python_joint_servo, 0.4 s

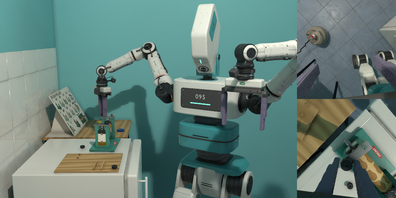R joints 33 147 -75 99 -45 66 149, 82 -657 170, 0 0 -100, 35 94 0, 34. L joints -12 137 35 111 -41 88 -140, 353 263 298, 0 0 -100, 0 -100 0, 128. Torso joints 354. Base. Camera 1494 613 607, -82 -55 -18, -55 83 -1
right.servo_j([0.582, 2.557, -1.313, 1.723, -0.790, 1.146, 2.597])
right.gripper.move(0.034)
left.servo_j([-0.202, 2.390, 0.619, 1.930, -0.724, 1.528, -2.452])
left.gripper.move(0.128)
torso.move(0.354)
base.move(0.000, 0.000, 0.000)

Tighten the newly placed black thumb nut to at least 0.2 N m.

right.servo_j([0.683, 2.533, -1.295, 1.721, -0.886, 1.212, 2.255])
left.servo_j([-0.202, 2.390, 0.619, 1.931, -0.724, 1.528, -2.451])
